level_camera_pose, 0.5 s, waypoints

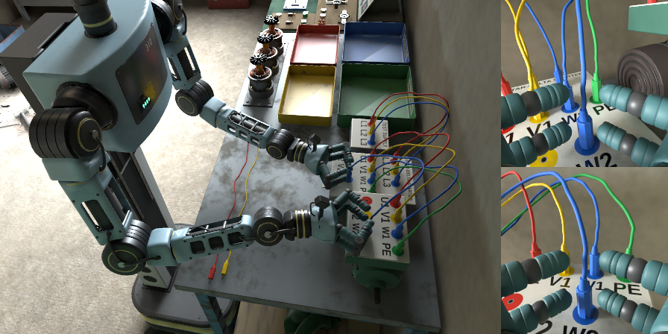R 195 683 437, 100 0 0, 0 3 -100, 20, tips 19 -18 109, 19 18 109, -19 18 109, -19 -18 109. L 203 794 663, 85 2 -52, -52 11 -85, 21, tips 19 18 109, 19 -19 109, -19 -18 109, -19 18 109. Base. Camera 894, -7 75 66, 100 9 0
R549671359600500500500503400020t500500500i500500500m500500500r500500500 L551698416585502448448511415021t500500500i500500500m500500500r500500500 B500500500

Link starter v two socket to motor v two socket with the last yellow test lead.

R522671360592538500508481402020t500499500 L534695432575540448435528429020
